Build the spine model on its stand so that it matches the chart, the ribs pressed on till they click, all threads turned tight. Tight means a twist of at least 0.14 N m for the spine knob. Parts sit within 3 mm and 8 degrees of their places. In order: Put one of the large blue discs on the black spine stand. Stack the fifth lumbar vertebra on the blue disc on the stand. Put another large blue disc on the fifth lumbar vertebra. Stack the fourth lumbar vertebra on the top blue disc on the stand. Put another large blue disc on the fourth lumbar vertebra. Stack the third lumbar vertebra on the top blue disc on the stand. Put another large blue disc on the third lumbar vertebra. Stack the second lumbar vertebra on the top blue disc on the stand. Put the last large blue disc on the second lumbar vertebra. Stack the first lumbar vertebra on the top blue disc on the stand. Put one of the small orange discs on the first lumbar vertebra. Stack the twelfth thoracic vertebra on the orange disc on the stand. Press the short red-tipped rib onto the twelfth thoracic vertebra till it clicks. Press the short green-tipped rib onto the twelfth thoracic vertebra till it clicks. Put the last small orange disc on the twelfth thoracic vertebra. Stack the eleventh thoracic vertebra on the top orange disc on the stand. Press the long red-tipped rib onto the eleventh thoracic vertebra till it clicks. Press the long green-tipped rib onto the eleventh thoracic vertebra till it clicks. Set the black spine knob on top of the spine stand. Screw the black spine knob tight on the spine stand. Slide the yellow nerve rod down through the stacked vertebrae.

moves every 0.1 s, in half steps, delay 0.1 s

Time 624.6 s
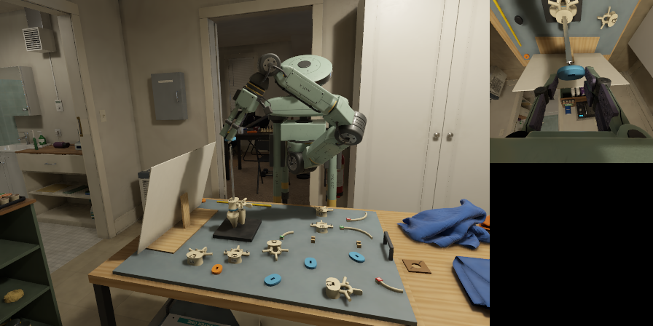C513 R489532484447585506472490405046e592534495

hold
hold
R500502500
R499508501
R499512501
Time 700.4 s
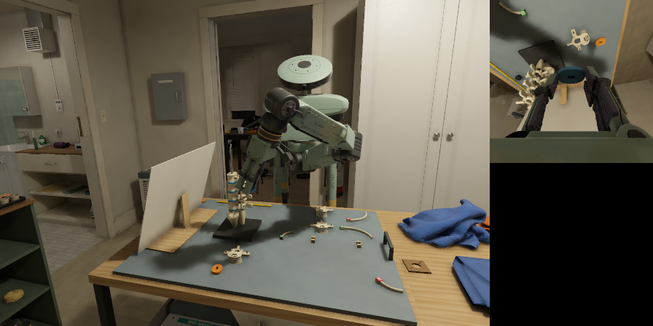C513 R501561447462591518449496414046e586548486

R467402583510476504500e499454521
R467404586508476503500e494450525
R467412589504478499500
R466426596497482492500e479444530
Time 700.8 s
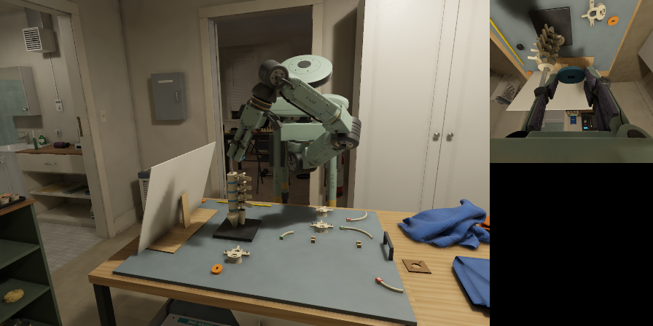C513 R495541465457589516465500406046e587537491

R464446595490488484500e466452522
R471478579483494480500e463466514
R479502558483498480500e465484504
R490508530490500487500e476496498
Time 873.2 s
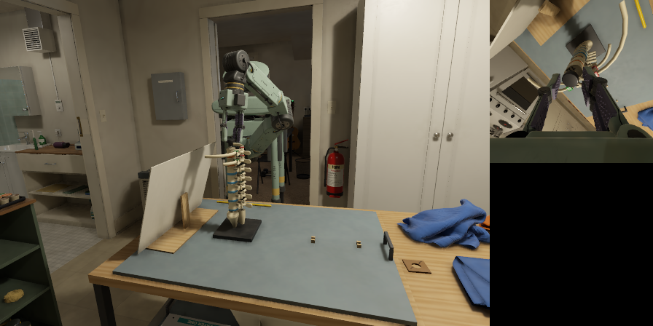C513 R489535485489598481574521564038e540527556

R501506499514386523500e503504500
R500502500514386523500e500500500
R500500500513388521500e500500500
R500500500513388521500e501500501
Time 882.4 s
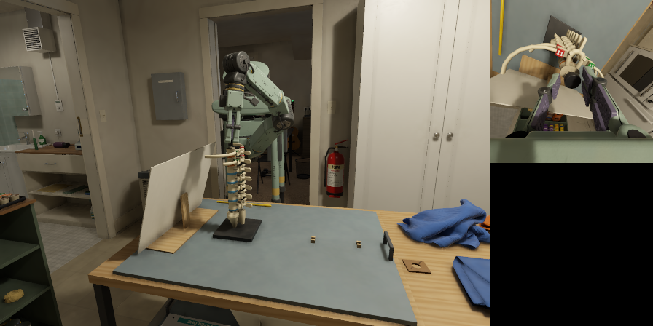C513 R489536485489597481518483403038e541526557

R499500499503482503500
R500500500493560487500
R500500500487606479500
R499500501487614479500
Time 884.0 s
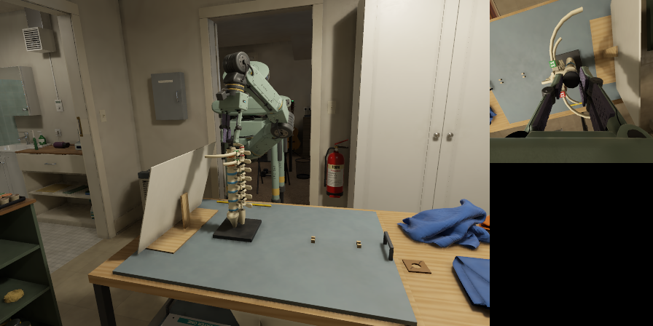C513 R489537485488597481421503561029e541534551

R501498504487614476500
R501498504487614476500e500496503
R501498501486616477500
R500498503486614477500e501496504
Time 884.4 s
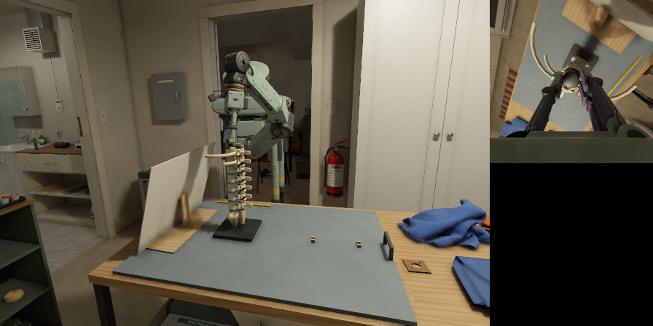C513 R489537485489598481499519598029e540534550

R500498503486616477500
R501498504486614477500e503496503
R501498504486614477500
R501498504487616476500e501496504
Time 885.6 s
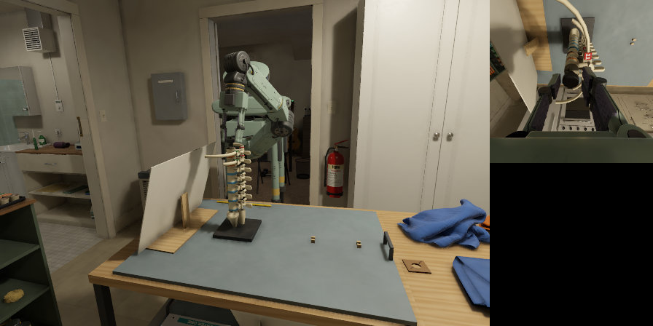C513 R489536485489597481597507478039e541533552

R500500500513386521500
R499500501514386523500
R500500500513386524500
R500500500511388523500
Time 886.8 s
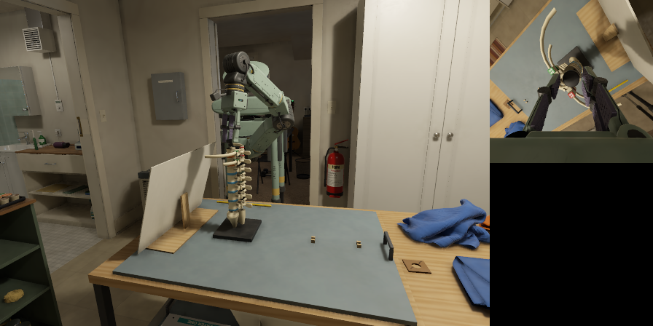C513 R489536485489598481428505569039e541527557

R500500500513386521500e500500500
R500500500511388523500e500500500
R500500500513386524500e501500501
R500500500513386524500e500500500
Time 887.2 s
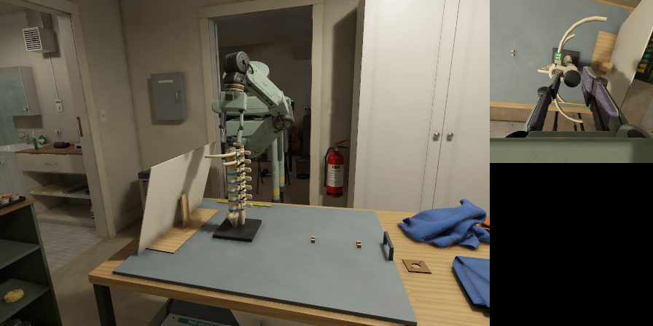C513 R489537485489598481401490505039e541527557

R500500500514386523500e499500499
R500500500513386521500e499500499
R500500500513388521500e500500500
R500500500513388521500e500500500
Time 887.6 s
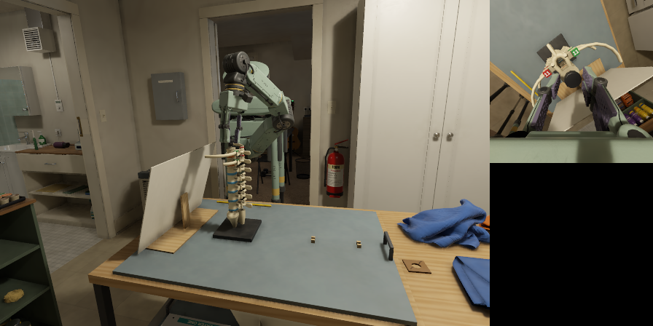C513 R489536485489597481439478424039e541527557

R500500500514388523500e500500500
R500500500513392521500e500500500
R500500500507432513500
R500500500503472506500
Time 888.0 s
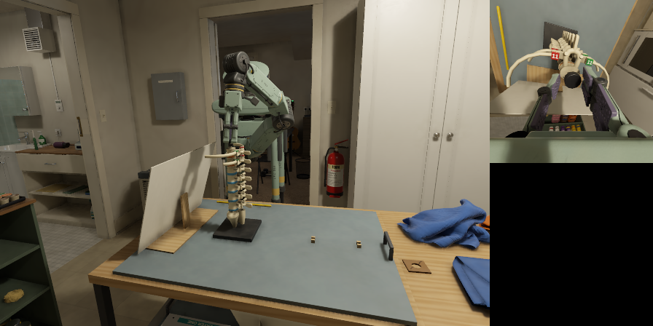C513 R489536485489598481511482402039e541526557

hold
hold
R500500500506456509500e500502497
R500500500508426514487e500504497
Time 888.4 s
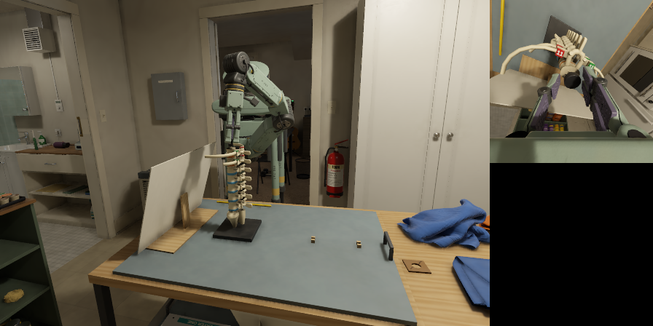C513 R489536485489598481516483403039e541526557

R500500500501480504500
R500500500493558487500
R500500500489604480500
R499500501489614477500
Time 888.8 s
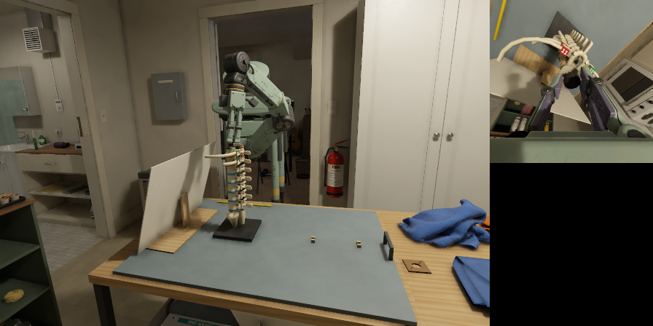C513 R489537485489598481517483403029e541529555

R497500503486618477500
R497500503486614477496e500520483
R499500504487616479500
R499500504489616477500
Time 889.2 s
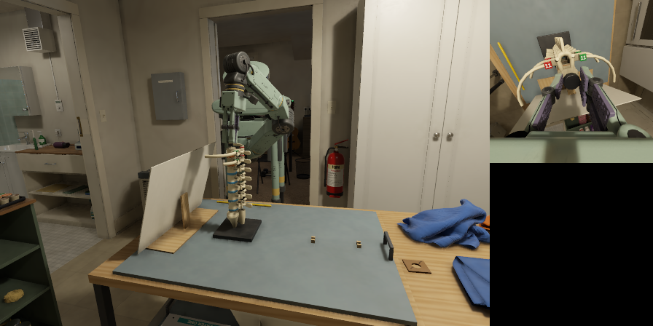C513 R489536485489597480440478423029e541532552

R499500504487616476500
R499500504487614476500
R500500506489616477500e499500499
R501500504489614477500
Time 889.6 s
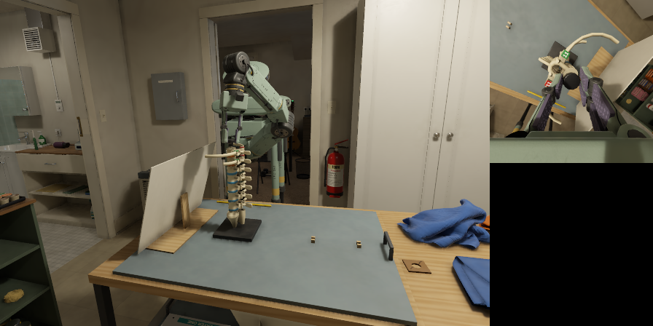C513 R489537485489597480402485484029e541534550

R501498504487616476500e500496503
R501500504487614476500
R503500506489614474500e500494503
R504498504487614476500
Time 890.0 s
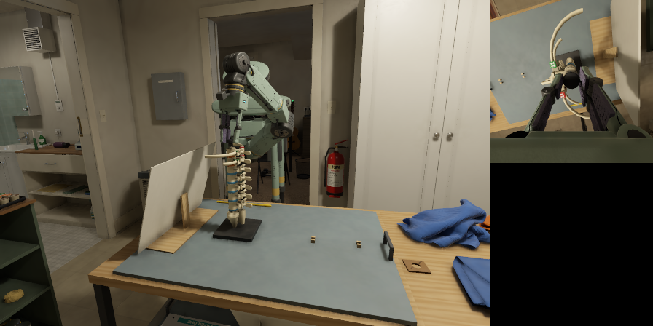C513 R488537485488597480426505568029e541534550

R503498503487616476500e500496503
R503498503487616476500
R501498504486616474500e500496503
R501498504486616477500e501496504
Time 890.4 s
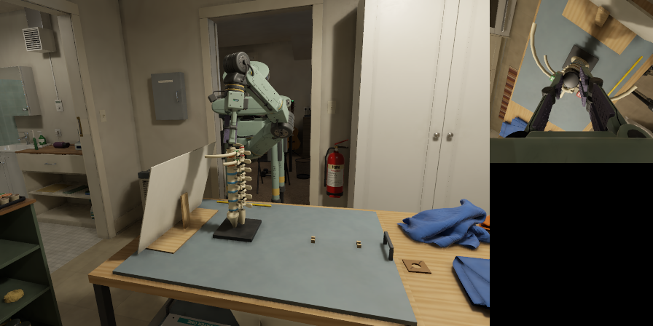C513 R489537485489598481499519598029e540534550

R501498504486616477500
R500498503486616477500e501498501
R500498503486614477500
R501498504487614476500e503496503
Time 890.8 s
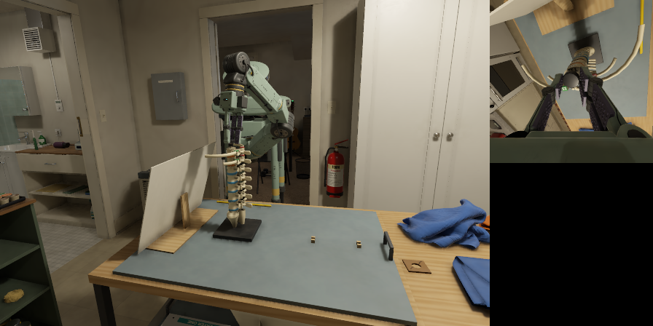C513 R489537485489597481566522572029e540534550

R501498504487616476500
R501498504487614476500e500496503
R501498504489614477500
R504498504490598479510e500494503
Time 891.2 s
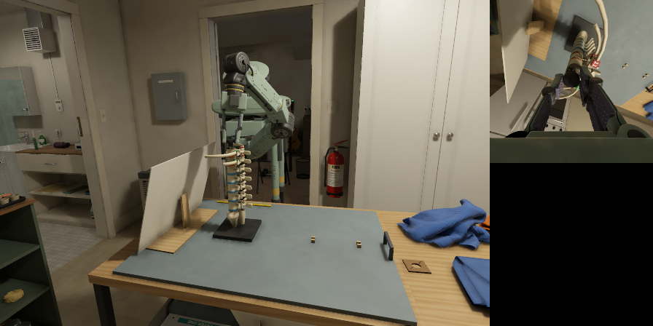C513 R488537485488597480599510490028e541534550

R503498503499526493500
R503498503507444510500
R500500500511396520500
R500502500513390521500
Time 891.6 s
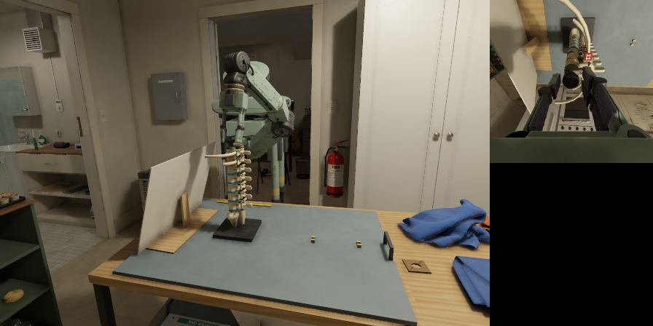C513 R489536485489597481598507480039e541533552

R500500500514386523500
R500500500514388523500
R500500500513386521500
R500502500513386521500
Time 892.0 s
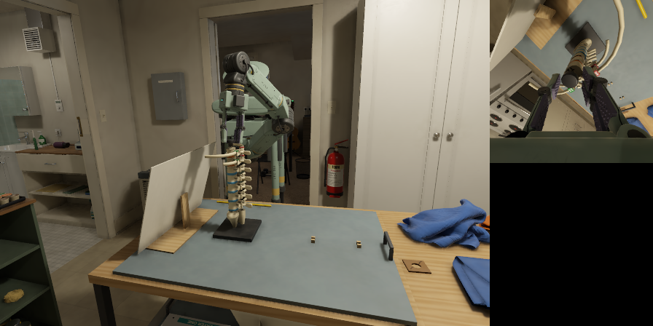C513 R489537485489598481574521564039e541529555

R500500500511386523500
R500500500511388523500e501490510
R501500501513386524500e501496504
R500500500513388524500e501500499
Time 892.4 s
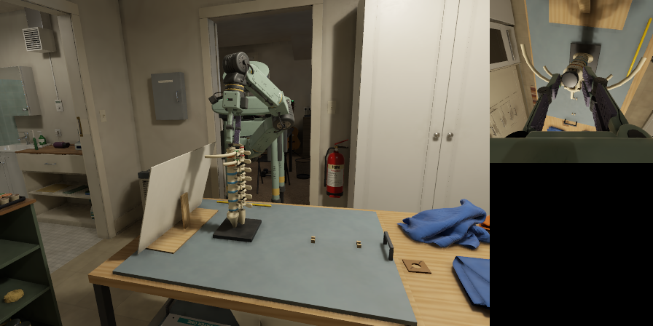C513 R489537485489598481502520598039e542527557

R500500500514386523500e501500499
R500500500513386521500e499500499
R500500500513388521500e500500500
R500500500513386521500e500500500
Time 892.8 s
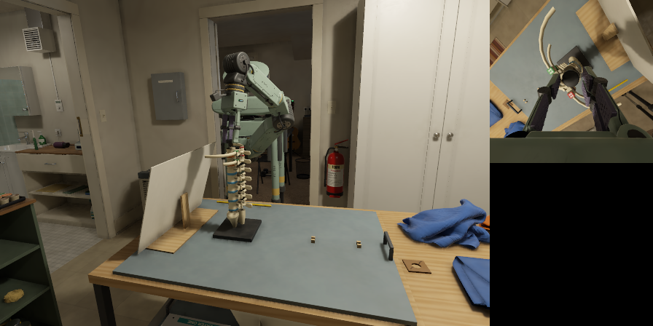C513 R489537485489598481428505569039e542527557

R500500500513386521500e500500500
R500500500511386523500e501502499
R500500500513386524500e501500499
R500500500513388524500e500500500
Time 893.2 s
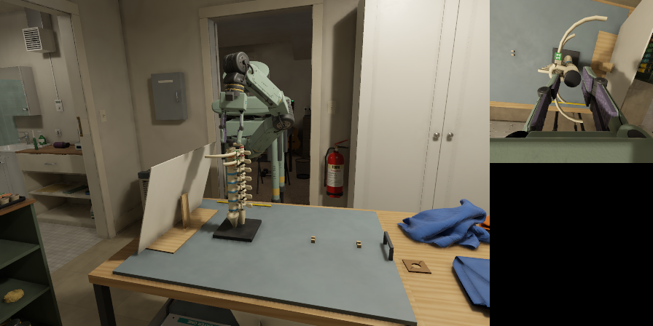C513 R489537485489598481401490505039e542527557

R500500500513388521500e499500499
R500500500513386521500e499500499
R500500500514384523500e500500500
R500500500514388523500e500500500
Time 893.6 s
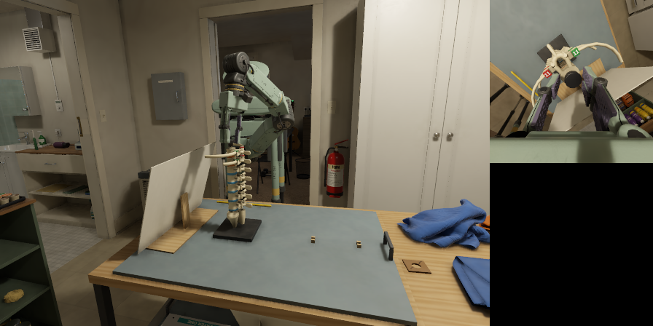C513 R489537485489597481431479431039e542527557

R500500500513386521500e500500500
R500500500511394520500e500500500
R500500500508430514500
R500500500503474506500
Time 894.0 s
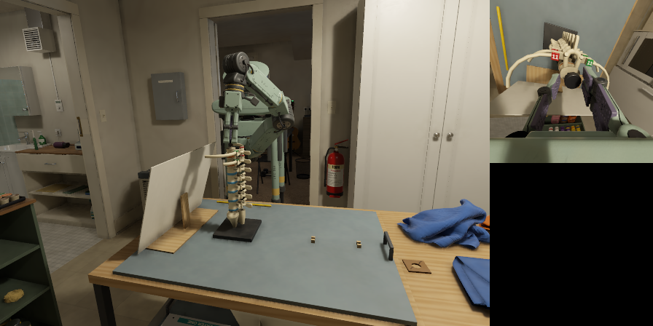C513 R489537485489598481511482402039e542527557

hold
hold
R500500500506456509500e500502497
R500500500508426514487e500504497
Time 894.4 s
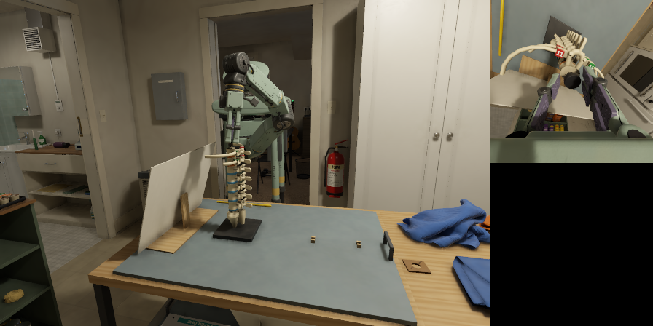C513 R489537485489598481518483403039e542527557

R500500500503478506500
R500500500494558489500
R500500500489604480500
R499500501486614477500
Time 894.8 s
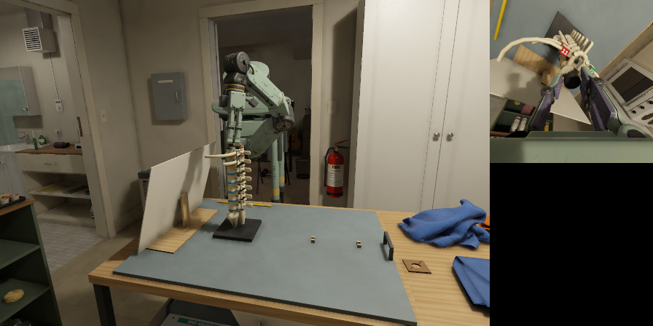C513 R489537485489598481517483403029e541529555

R497500503486614477500
R497498503487616476496
R497500503489616477500
R497500506489618477500e497520483
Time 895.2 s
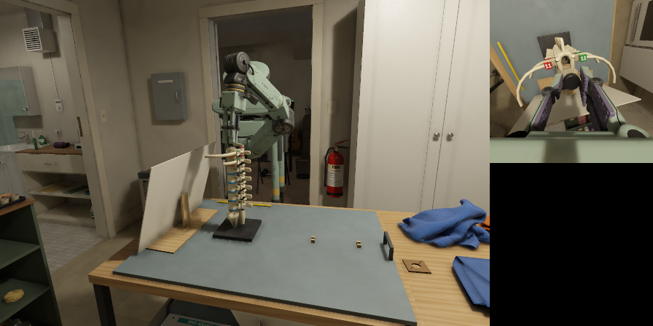C513 R489537485489597480440478423029e541532552

R499500507489616477500
R499500504489614477500e499508493
R499500504489614477500
R501500504487616476500e501500501
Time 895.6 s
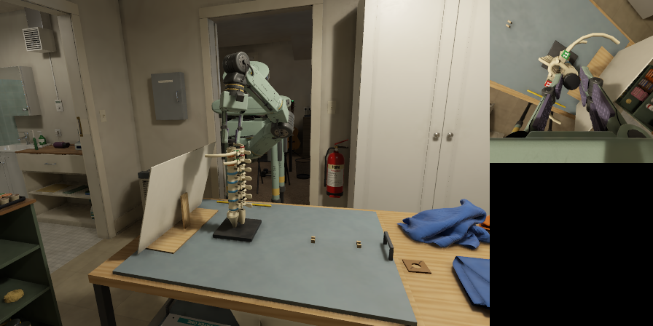C513 R489537485489597480401487493029e541534550

R501500504487616476500
R503498506487614476500e500496503
R503500503487614476500
R504498504487612476500e500494503
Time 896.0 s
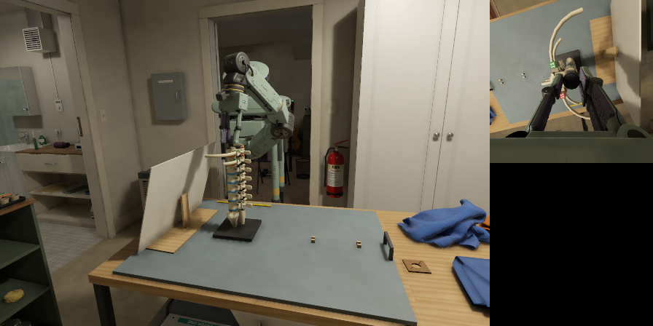C513 R488537485488597480427505569029e541535550

R503496503487614476500
R503498503487614476500e500494503
R503498503487616476500
R503498503486616477500e503496503
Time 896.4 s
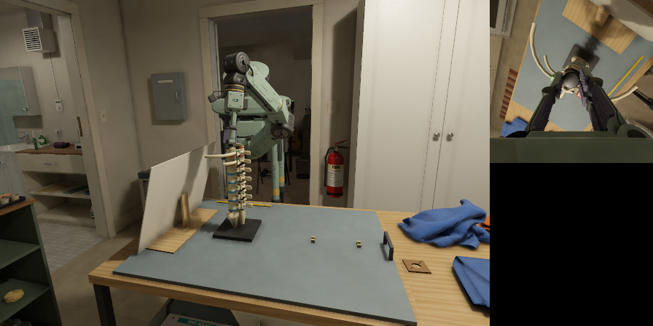C513 R488537485488597481489518598029e540535550

R503498503486614477500
R501498504486614477500e503498503
R501498504487614476500e501496504
R501498504487614476500
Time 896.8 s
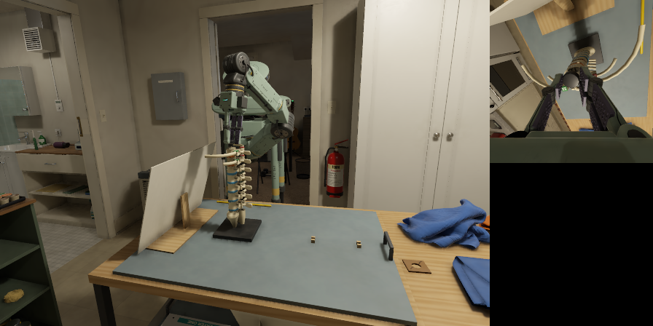C513 R489537485489597481566522572029e541535550

R501498504487614476500e501498501
R503498503489614477500
R504498504489616477500e500496503
R504498504490602479510
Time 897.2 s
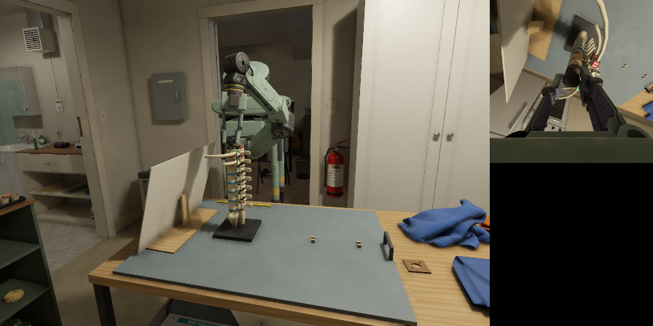C513 R488537485488597480599512500028e541535550

R503500503497524492500
R501500501506442509500e503484511
R500500500511396520500
R501498501514386523500
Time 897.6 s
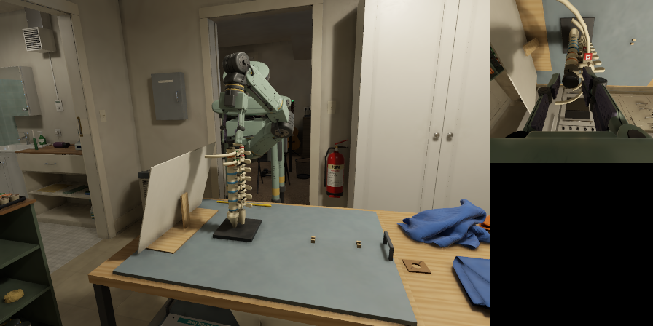C513 R489537485489597481597507478039e541533551

R500500500514388523500
R500502500513386521500
R500500500511386523500
R500500500511386523500
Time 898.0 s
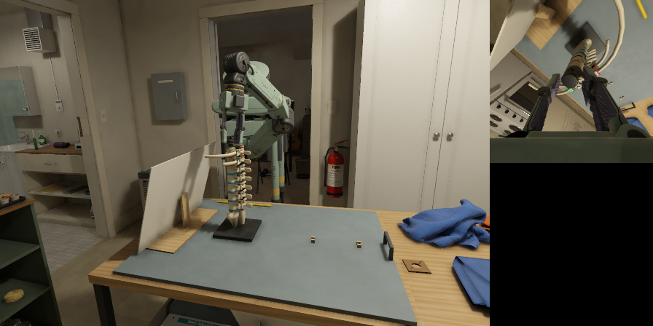C513 R489537485489598481581520556039e541530554

R500500500513388521500
R500500500514388523500e500490508
R500500500511388523500e501498501
R501500499511386523500e503502500
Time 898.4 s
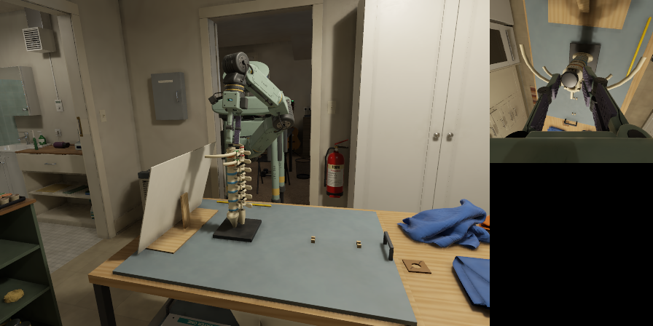C513 R489537485489598481512520597039e541526557

R500500500513386524500e501502499
R500500500514388523500e500500500
R500500500513386521500e500500500
R500500500513386521500e500500500
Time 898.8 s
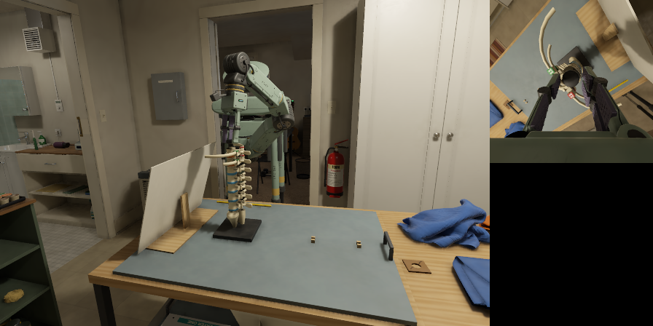C513 R489537485489598481428505569039e542527557

R499500501511386523500e501502499
R500500500511388523500e500500500
R500500500513388521500e500500500
R500500500514388523500e500500500
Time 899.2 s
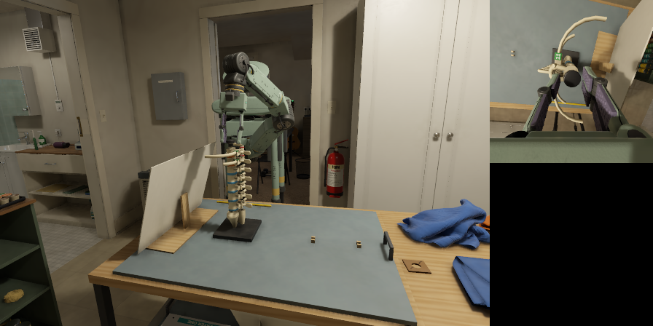C513 R489537485489597480401488496039e542527557

R500500500514388523500e500500500
R501500499511396520500e500500500
R500500500507432513500
R499500501503472506500
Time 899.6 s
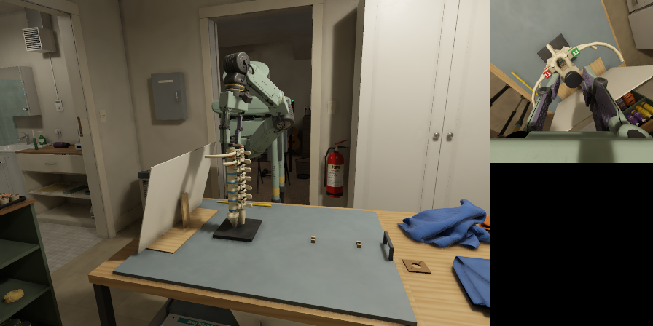C513 R489537485489598481434479428039e542527557

hold
hold
R500500500506456509500e500502497
R500500500508424514487e500504497
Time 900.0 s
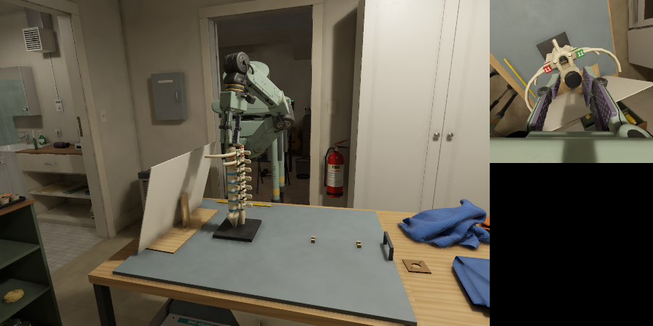C513 R489537485489598481438478425039e542527557

R500500500503476506500
R500500500493556490500
R500500500489600480500
R501500501489608477500
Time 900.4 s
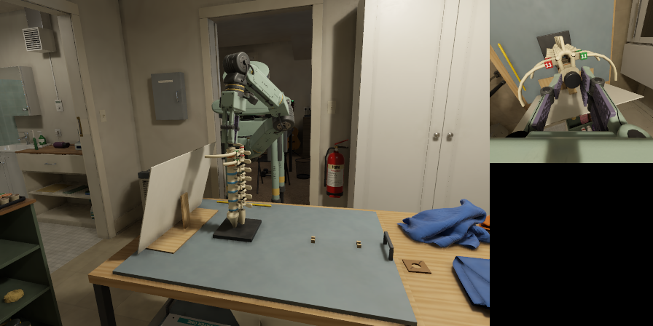C513 R489537485488597480440477424029e542529555

R503500503489610477500
R501500504489608477500
R501502504489608477496
R503502503489612477500
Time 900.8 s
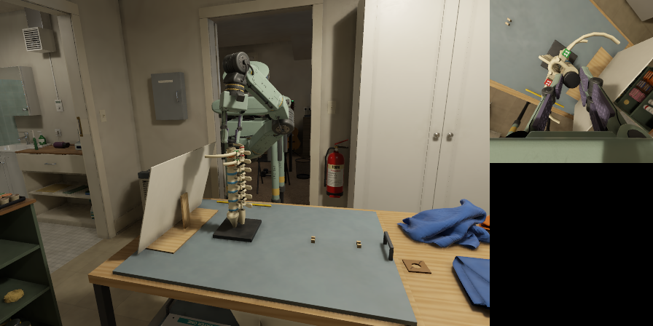C513 R489537485489597480401486489029e541532552

R503500503489612477500
R503500503489608477504
R503500503487608476500
R503502503487610476500e500500500
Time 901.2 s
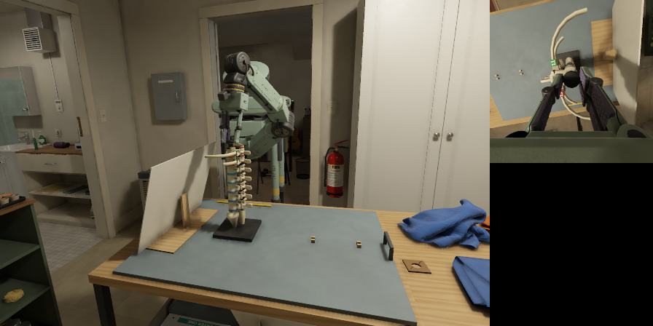C513 R489537485488597481416501555029e541534551

R503502503487612476500
R503500503487610476500e500496503
R501500501487610476500
R501500501486608477500e501496501
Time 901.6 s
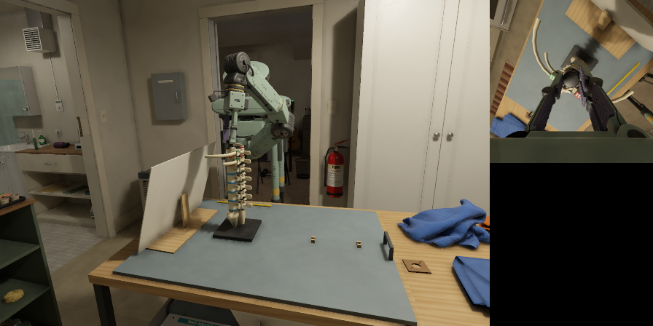C513 R489537485488597481480516596028e541535550

R503500503489596480500
R501498504490582484500e504496504
R501500504492574486500
R500500503492570486500
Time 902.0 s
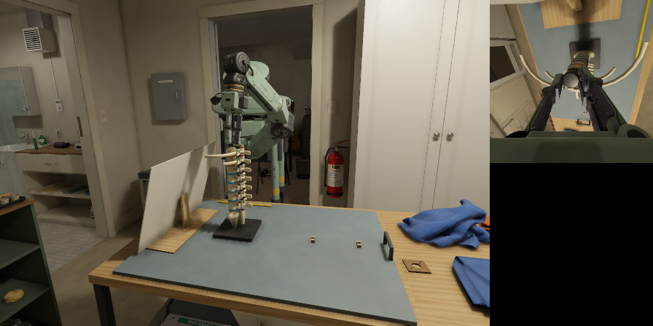C513 R489537485488598481552522583028e541534550

R501500504494546489500
hold
hold
hold
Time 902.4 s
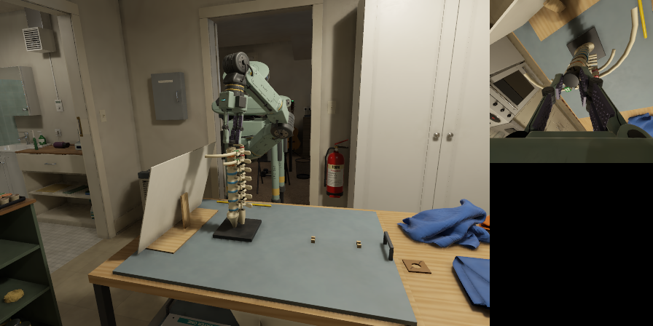C513 R489537485489597480572521566028e541535550

R501500501497544492492e501494504
R501500501493578484500
R501500504493564487500
hold
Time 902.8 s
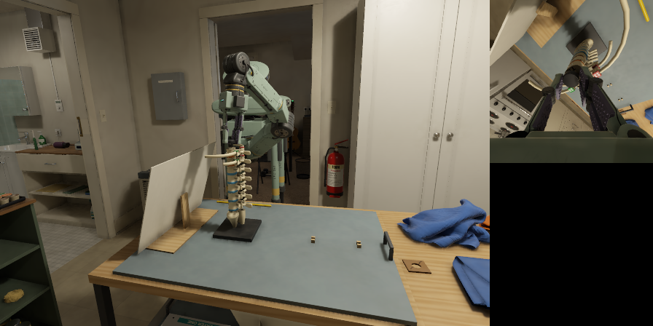C513 R489537485488597480588519544028e541534550

R503500506500508497500
hold
R503500503
hold
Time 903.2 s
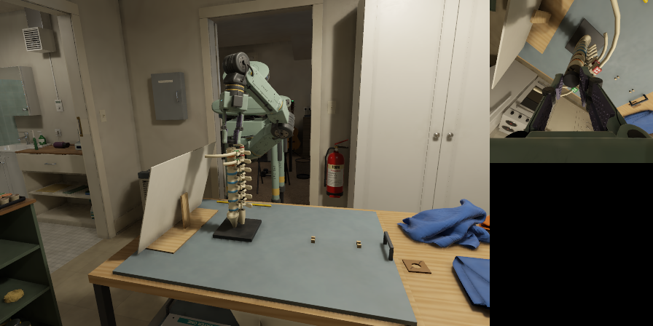C513 R489537485489597480593518533028e541535550

hold
hold
R503500503497524494500e501494504
R503500503496544490500
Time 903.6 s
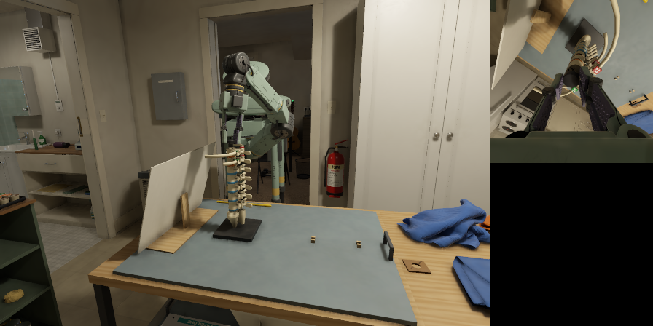C513 R488537485488597480594517528028e541535550

R504498504497536492500
R504498504
hold
hold
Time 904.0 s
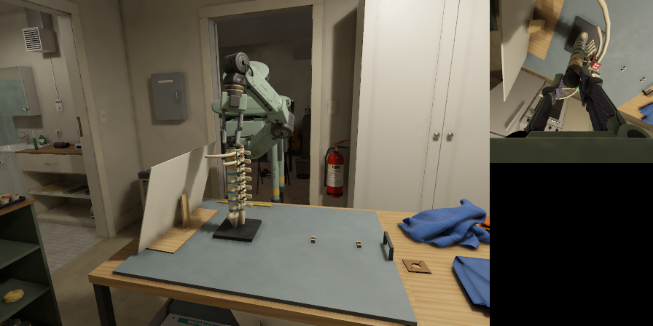C513 R488537485489597480598514514028e541535550

R501500501500500500500
hold
hold
hold
R500500500
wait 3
R500500500500500500514
hold
